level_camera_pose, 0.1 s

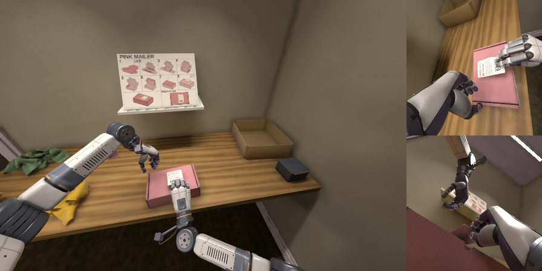R -131 536 408, -27 24 93, -7 -97 23, 0, tips 15 42 124, 21 53 125, 3 53 125, -12 50 121, -27 49 109. L -252 477 445, -18 97 -18, -67 -25 -70, 30, tips 15 -24 124, 21 -69 125, 4 -69 125, -12 -70 122, -28 -72 109. Base. Camera 1460, 0 55 83, 100 0 0
R467634352473524593493403523000t500500500i500500500m500500500r500500500l500500500 L437619361482597482433475430030t500500500i500500500m500500500r500500500l500500500 B500500500

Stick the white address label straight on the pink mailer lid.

R467634353474524594493403523000t501514494i499491496m500495498 L445622364482597482433475430030t500500499l500499500
